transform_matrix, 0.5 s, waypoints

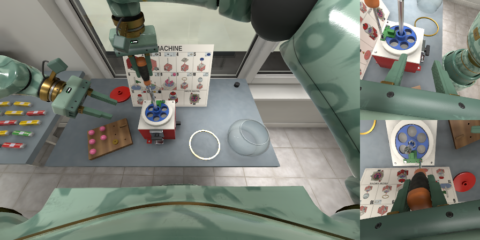R 497 116 293, 1 1 -100, -20 98 1, 29. L 389 226 236, -2 -80 -60, -100 2 0, 46. Base. Head 0 60. Camera 157 0 557, 50 0 -86, -1 -100 0
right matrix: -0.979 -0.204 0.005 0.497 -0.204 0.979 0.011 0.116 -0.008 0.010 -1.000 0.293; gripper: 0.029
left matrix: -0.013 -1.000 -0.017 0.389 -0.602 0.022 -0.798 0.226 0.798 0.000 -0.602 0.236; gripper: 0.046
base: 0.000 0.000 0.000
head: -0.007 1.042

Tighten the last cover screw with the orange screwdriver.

right matrix: -0.988 -0.154 0.005 0.497 -0.154 0.988 0.011 0.116 -0.007 0.010 -1.000 0.292; gripper: 0.019
left matrix: -0.012 -1.000 -0.018 0.389 -0.602 0.022 -0.798 0.226 0.798 0.001 -0.602 0.236
